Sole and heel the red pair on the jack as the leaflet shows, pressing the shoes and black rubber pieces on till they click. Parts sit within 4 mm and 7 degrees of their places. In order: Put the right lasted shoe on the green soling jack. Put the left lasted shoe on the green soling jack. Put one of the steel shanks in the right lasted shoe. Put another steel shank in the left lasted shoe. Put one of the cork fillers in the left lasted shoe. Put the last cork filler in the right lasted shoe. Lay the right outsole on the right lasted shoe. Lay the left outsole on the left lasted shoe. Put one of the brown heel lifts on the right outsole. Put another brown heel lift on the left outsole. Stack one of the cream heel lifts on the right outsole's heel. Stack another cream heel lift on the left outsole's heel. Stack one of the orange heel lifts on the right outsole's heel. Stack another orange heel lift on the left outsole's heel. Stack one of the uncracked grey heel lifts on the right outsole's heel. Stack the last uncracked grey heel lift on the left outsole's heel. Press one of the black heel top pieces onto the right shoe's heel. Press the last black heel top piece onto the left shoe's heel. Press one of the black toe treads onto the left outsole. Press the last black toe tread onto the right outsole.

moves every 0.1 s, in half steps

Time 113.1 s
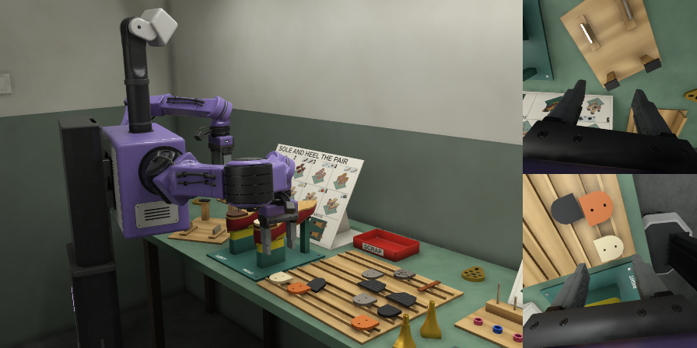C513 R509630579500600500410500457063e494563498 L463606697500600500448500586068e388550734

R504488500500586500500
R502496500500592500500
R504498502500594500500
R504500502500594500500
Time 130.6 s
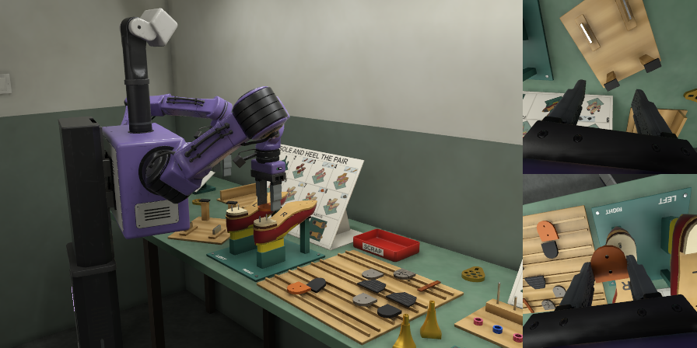C513 R502610605500600499438501578048e500533524 L463606697500600500448500586068e388550734

hold
R495510508502500500500
hold
R498500502
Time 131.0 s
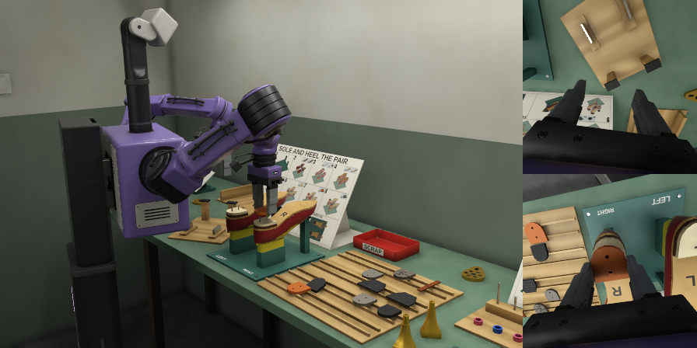C513 R501613608500600500438500578048e502533527 L464606697500600500448500586068e388550734

hold
R500502502
R500506500
R500510500
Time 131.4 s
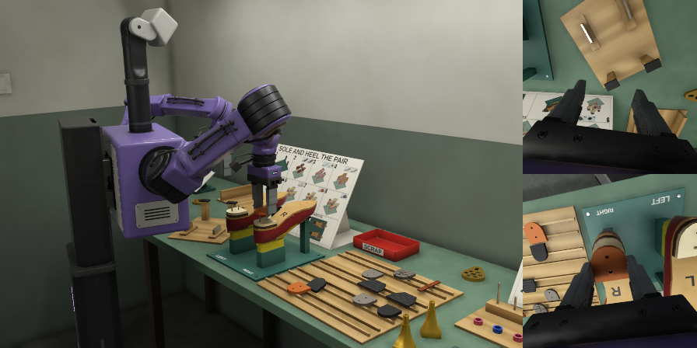C513 R500613608500600500438500578048e502533528 L463606697500600500448500586068e388550734

R500514500
R500514500
R500514500
R500512500
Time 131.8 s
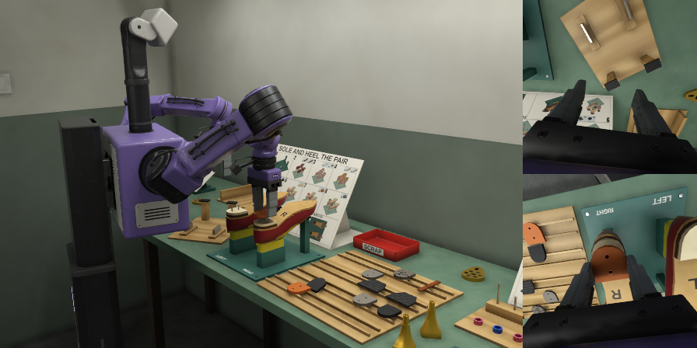C513 R500615608500600500438500578048e503533528 L463606697500600500448500586068e388550734

R500510500
hold
hold
hold
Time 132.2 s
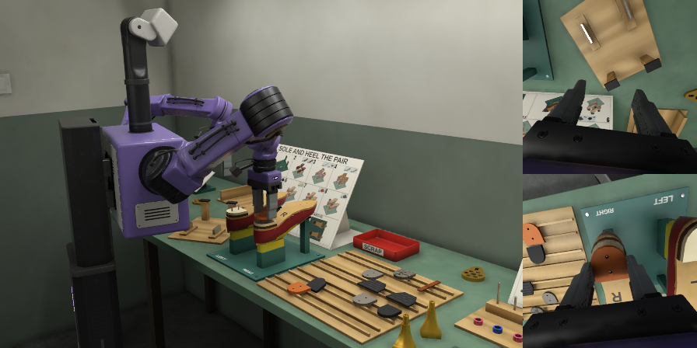C513 R501616608500600500438500578048e503533529 L464606697500600500448500586068e388550734

R500512500
R498522500
R498522500
R500514500500500500510
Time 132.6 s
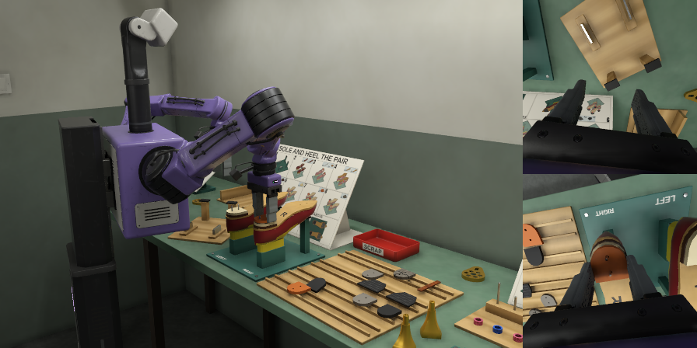C513 R500619608500600500438500578048e504534529 L464606697500600500448500586068e388550734

hold
hold
hold
R500496500
R500472498e493498489
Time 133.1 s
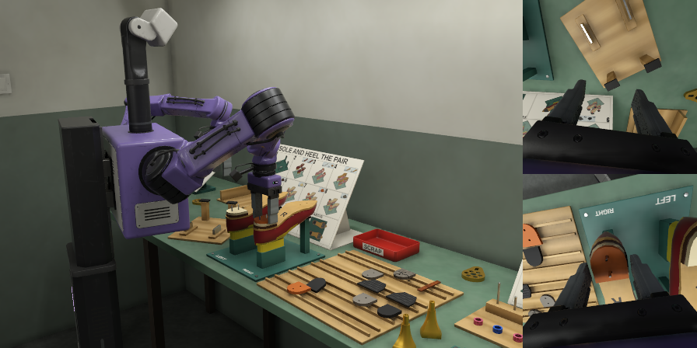C513 R500619608500600500438500578058e504534530 L463606697500600500448500586068e388550734

R505448490
R517434461500500500503
R535440425
R549464394500502500500e458548382
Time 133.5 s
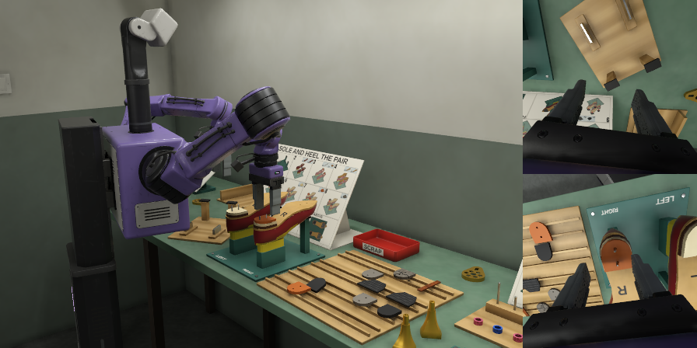C513 R503611604500600500438500578061e500534522 L463606698500600500448500586068e388550734

R557492376e457576374
R559530375e460598382
R554560380498502500500e461612396
R547590396e465614417
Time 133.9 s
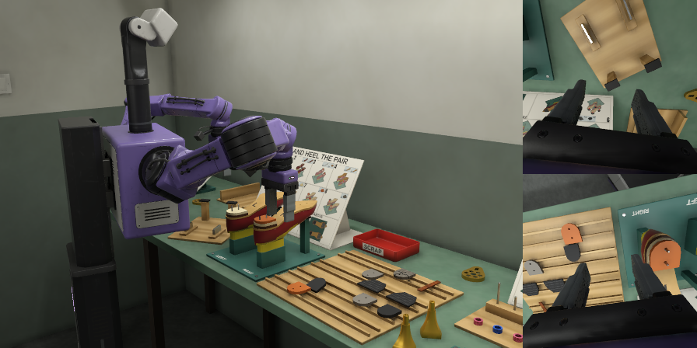C513 R512612585500600501439499579061e493547503 L464606697500600500448500586068e388550734

R540610409496502500500e468610433
R535624419498502500500
R533626425498502500500
R530616434498502500500
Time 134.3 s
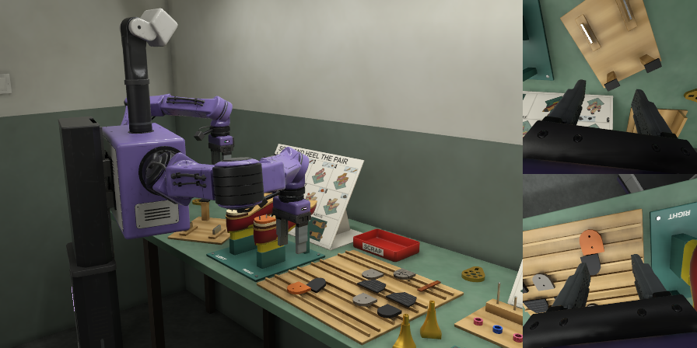C513 R518630572500600501439499579061e488564493 L464606697500600500448500586068e388550734

R523596446
R515564463
R508534481
R503514492
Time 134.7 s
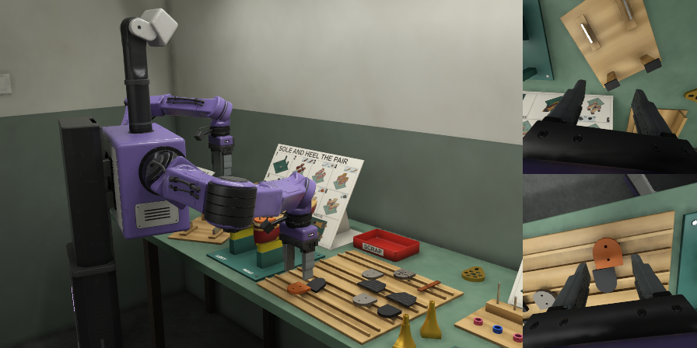C513 R521642565499600500440500580061e485571490 L464606697500600500448500586068e388550734

hold
hold
hold
R500518500
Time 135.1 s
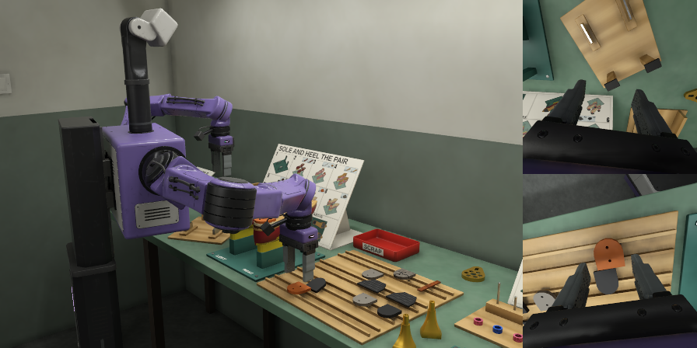C513 R521643564500600500440500580061e485571490 L463606697500600500448500586068e388550734

R502536498
R502550498
R500550498
R500536500
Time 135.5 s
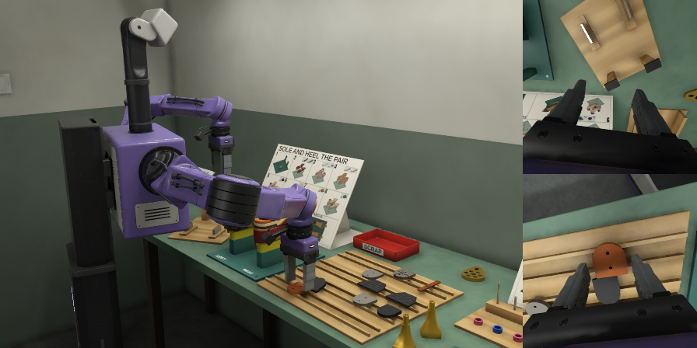C513 R521650564500600500440500580061e487570492 L464606697500600500448500586068e388550734

hold
hold
hold
hold
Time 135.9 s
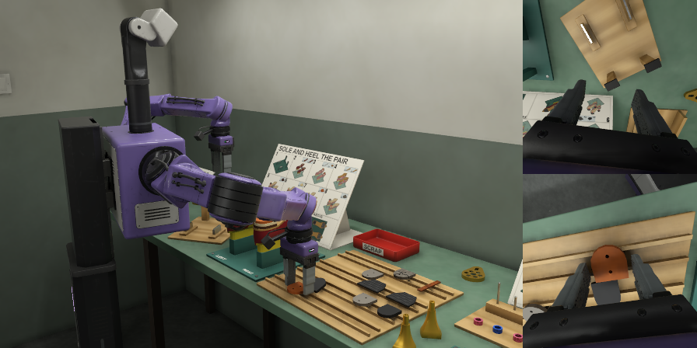C513 R521651564500600500440500580061e487570492 L463606697500600500448500586068e388550734

R500500500500500500484
hold
hold
hold
R500484500500500500496
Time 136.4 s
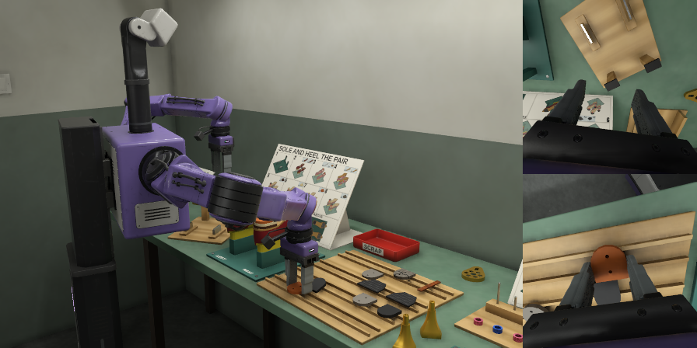C513 R521651564500600500440500580048e487570492 L463606697500600500448500586068e388550734

R500456500
R495422508
R488390517
R479374534
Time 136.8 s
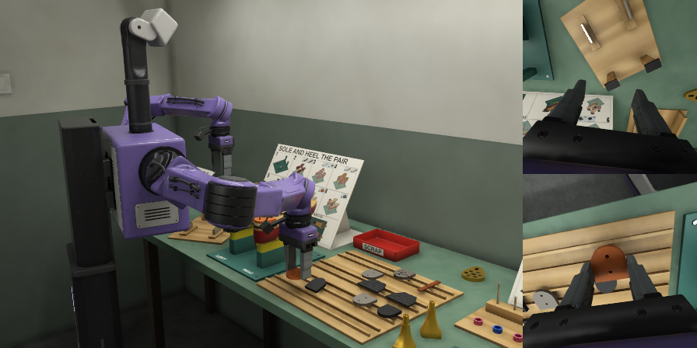C513 R521639566500600500440500580048e485571491 L463606697500600500448500586068e388550734

R469368552
R460372569
R451376578e536398547
R444390590e537388561
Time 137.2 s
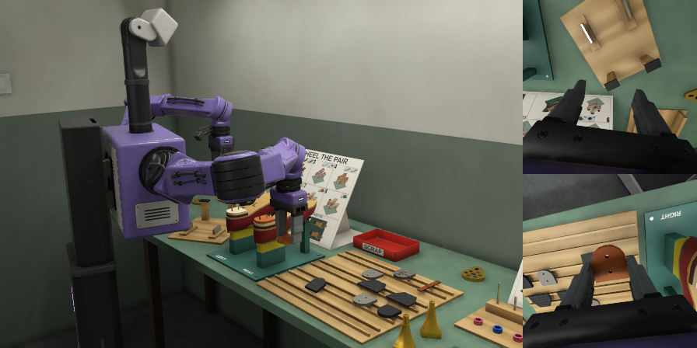C513 R515619576500600500440500580048e489560495 L464606697500600500448500586068e388550734

R437408603e539382582
R430434616
R425458626502498500500
R420480632e539400632
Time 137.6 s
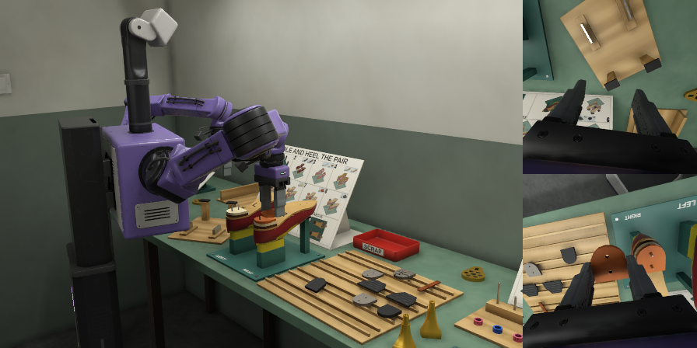C513 R504609593501600499440501580048e495541509 L464606697500600500448500586068e388550734

R418490635e534416641
R418498635502498502500e529430651
R418500635e519442654
R416500637e509452657
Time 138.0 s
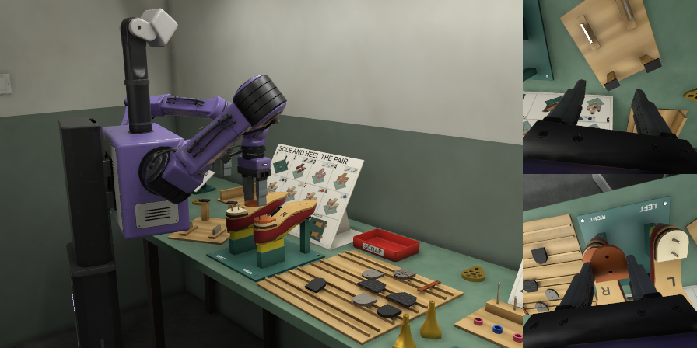C513 R492608614501600499439501579048e500528532 L464606697500600500448499586068e388550734

R416500637e501462657
R425510622504498502500e496478642
R440530595e498494616
R460538565e499504582
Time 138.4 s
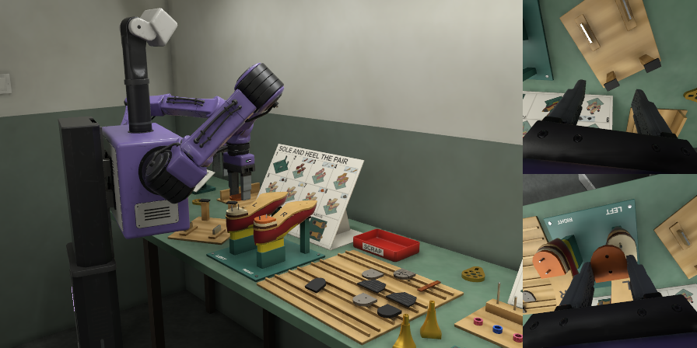C513 R481610632500600499438501579048e499523554 L463606697500600500448500586068e388550734

R477530534e502508548
R489516515502500500500
hold
R498502502
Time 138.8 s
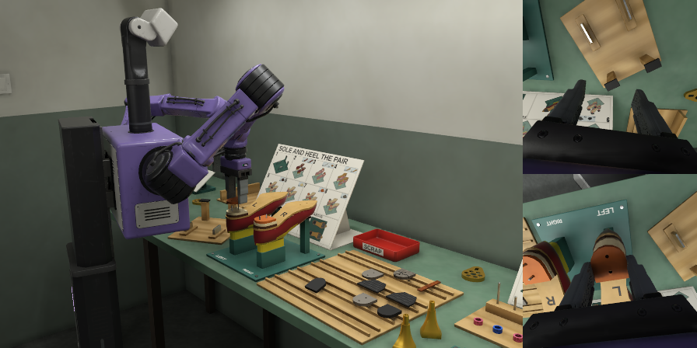C513 R479613634500600500438500579048e500524560 L463606697500600500448500586068e388550734

hold
hold
R502506500500498500500
R502510500
R502514500
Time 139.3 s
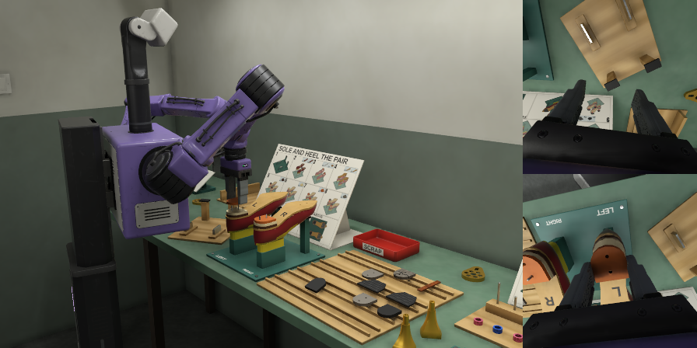C513 R480613635500600500438500578048e500524561 L463606697500600500448500586068e388550734

R500514500
R500514500
R500514500
hold
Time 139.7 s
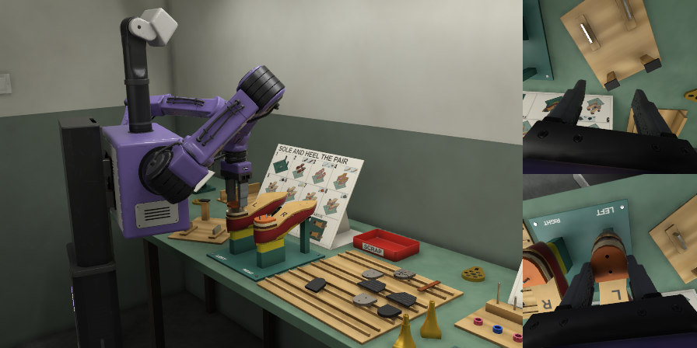C513 R480615635500600500437500578048e500524562 L463606697500600500448500586068e388550734

hold
hold
hold
R500512500
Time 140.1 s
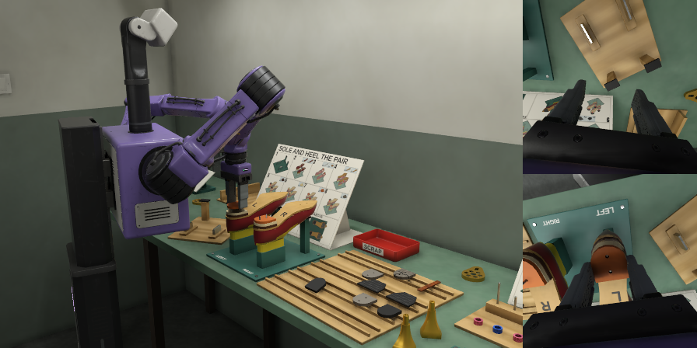C513 R480616635500600500438500578048e500525562 L463606697500600500448500586068e388550734

R500522500
R500522500
R500514500500500502510
hold
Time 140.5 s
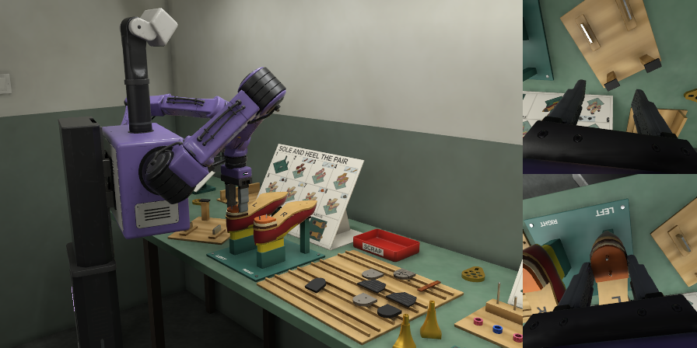C513 R480619635500600500438500578058e501525563 L463606697500600500448500586068e388550734

hold
R500500500500500500500
R500496498
R502472498e497494486
R509446491e495488467
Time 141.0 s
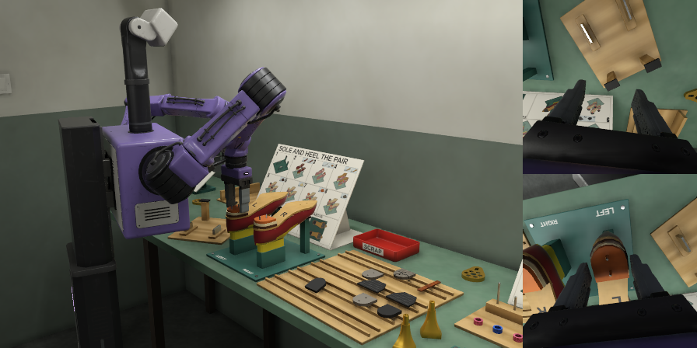C513 R480619635499600500438500578058e501525563 L463606697500600500448500586068e388550734

R531434467e498490434
R558438437e501498400
R580460409e507512376
R596480392e507526366
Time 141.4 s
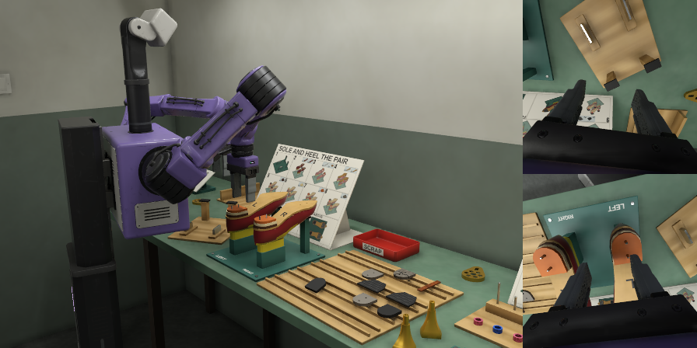C513 R487609627500600500438499578058e501525550 L463606697500600500448500586068e388550734

R602494386498502500500e506538364
R604500384e499548367
R602502382e491556373
R602504382e484560378
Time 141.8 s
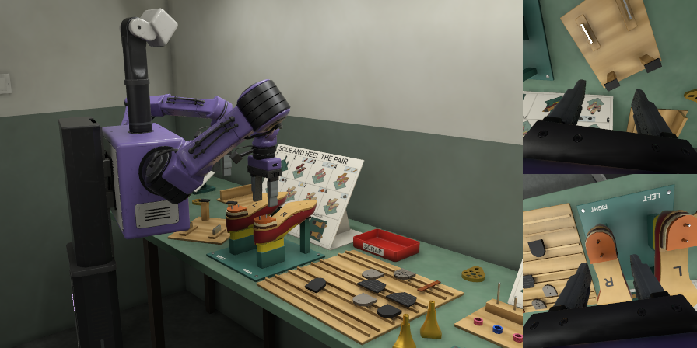C513 R503608610499600501438499579058e501532528 L463606697500600500448500586068e388550734

R602510382e480564388
R602518384e479568398
R602530386e478574408
R602542388498502498500
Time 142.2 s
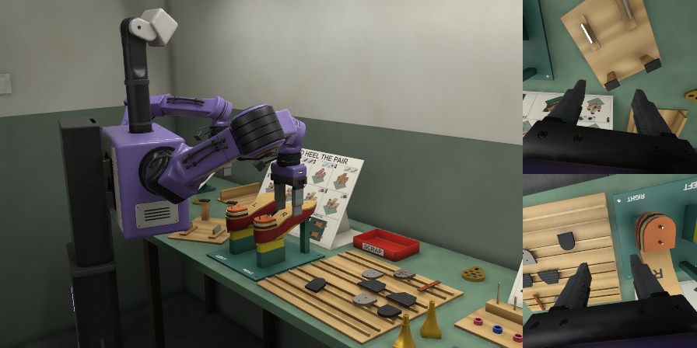C513 R519610592499600501438499579058e498542511 L463606697500600500448500586068e388550734

R598554390
R596562392
R593568394498502500500
R593572394
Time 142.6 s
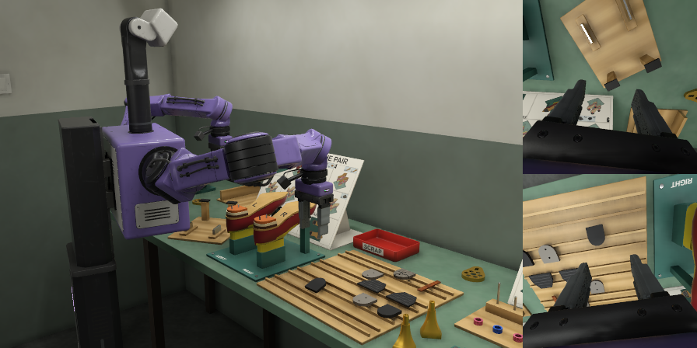C513 R534619575500600501439499579058e495553502 L463606697500600500448500586068e388550734

R593574394
R593578396
R591582397e497540488
R587584401
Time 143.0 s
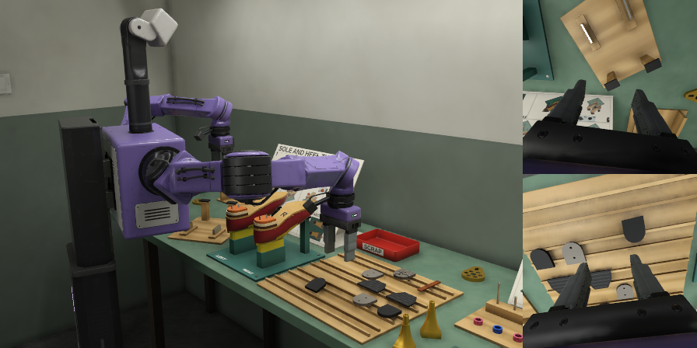C513 R548630560499600501439499580058e493560498 L463606697500600500448500586068e388550734

R578578412498502498500
R564568427
R542546451
R522526474
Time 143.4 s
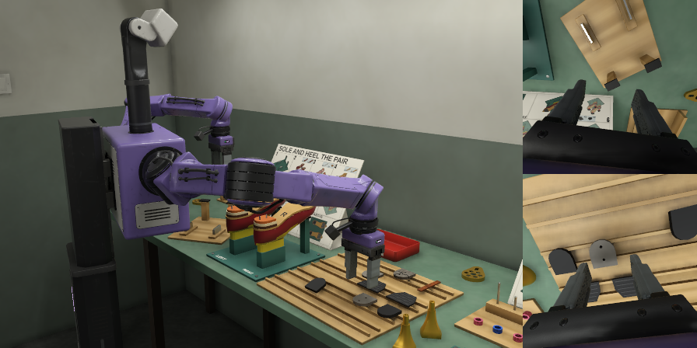C513 R559641547499600500440499580058e495563499 L464606697500600500448500586068e388550734

hold
hold
hold
hold
R500520500
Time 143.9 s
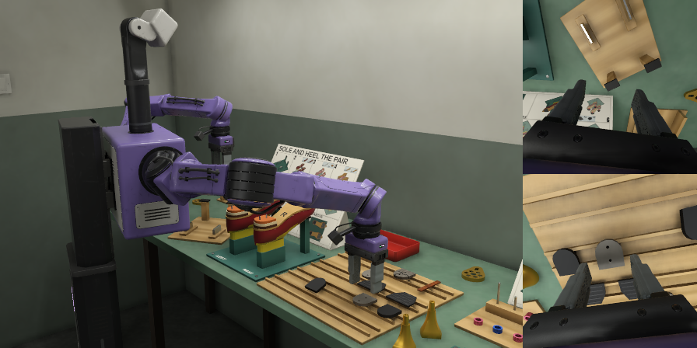C513 R560642546500600500440500580058e495564499 L463606697500600500448500586068e388550734

R500538500
R500550500
R500550500
R500536500
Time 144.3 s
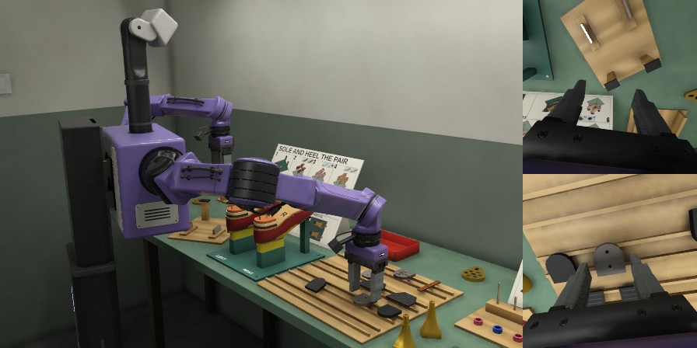C513 R560649546500600500440500580058e496564500 L464606697500600500448500586068e388550734

hold
hold
hold
hold
R500500500502500500484
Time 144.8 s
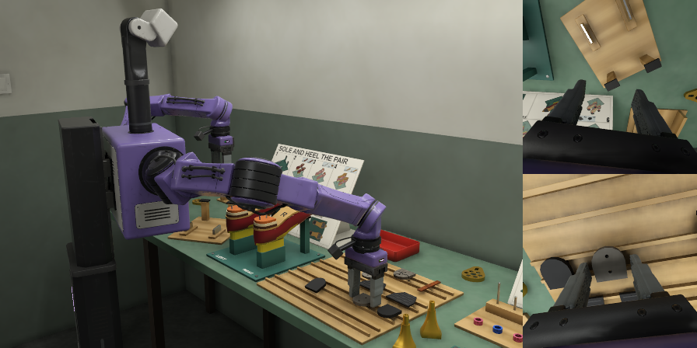C513 R560651546500600500440500580058e497564501 L463606697500600500448500586068e388550734

hold
hold
R500500500500500500500
R500484500
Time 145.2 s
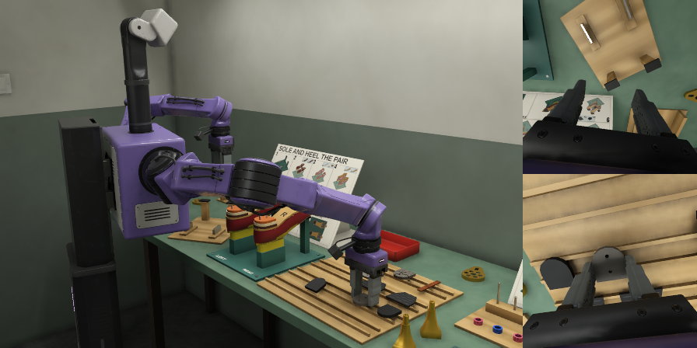C513 R560651546500600501440499580045e497565500 L463606697500600500448500586068e388550734

R500460500500500500496
R491428509
R476404524e479494482
R456396546
